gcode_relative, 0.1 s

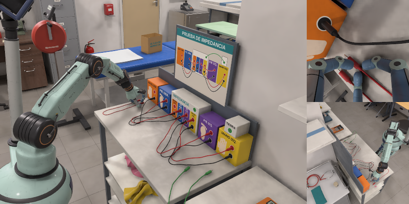R 616 395 866, 50 5 -86, -86 -8 -50, 20, tips 0 -18 133, 15 9 132, -15 9 132. Camera -59 -963 1677, 44 77 -47, 87 -49 1

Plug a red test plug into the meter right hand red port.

G91 G1 X0.2 Y0.2 Z-1.2
